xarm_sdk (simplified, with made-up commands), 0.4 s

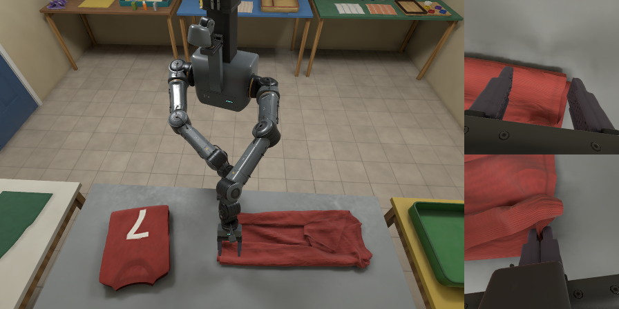R 582 237 812, 53 22 -82, 33 -94 -4, 5. L 773 321 867, 47 17 -87, 30 -95 -2, 68. Base. Camera 1122 468 1937, -60 -23 -76, -35 94 0
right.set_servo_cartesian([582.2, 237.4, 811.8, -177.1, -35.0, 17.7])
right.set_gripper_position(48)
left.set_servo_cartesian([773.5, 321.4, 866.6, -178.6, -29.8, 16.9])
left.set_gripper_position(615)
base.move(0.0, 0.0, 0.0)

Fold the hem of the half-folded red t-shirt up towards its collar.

right.set_servo_cartesian([581.9, 237.8, 811.9, -177.1, -35.0, 17.7])
right.set_gripper_position(41)
left.set_servo_cartesian([782.1, 296.8, 834.7, -177.9, -29.9, 16.8])
base.move(0.0, -0.1, 0.0)
